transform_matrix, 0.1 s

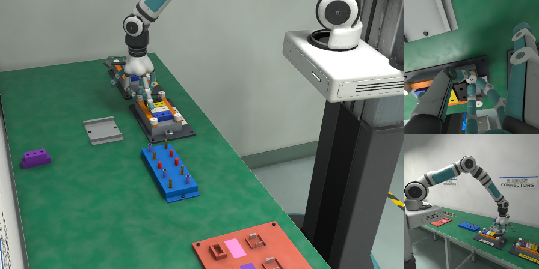R 583 -305 69, 0 0 -100, -86 -51 0, 18, tips 0 -17 146, 104 -34 136, 11 13 146, -10 14 146, -104 -34 137. Base. Camera 797 1234 884, -23 -81 -53, -97 26 3
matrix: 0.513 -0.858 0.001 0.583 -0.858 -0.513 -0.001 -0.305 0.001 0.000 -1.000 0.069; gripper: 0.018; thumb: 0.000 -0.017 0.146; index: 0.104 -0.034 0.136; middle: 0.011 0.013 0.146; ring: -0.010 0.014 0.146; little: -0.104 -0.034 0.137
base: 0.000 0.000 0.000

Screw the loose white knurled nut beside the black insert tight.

matrix: 0.103 -0.995 -0.001 0.582 -0.995 -0.103 -0.001 -0.304 0.000 0.001 -1.000 0.069; gripper: 0.002; thumb: 0.000 -0.013 0.145; index: 0.103 -0.034 0.137; middle: 0.006 0.011 0.144; ring: -0.009 0.010 0.144; little: -0.107 -0.035 0.134
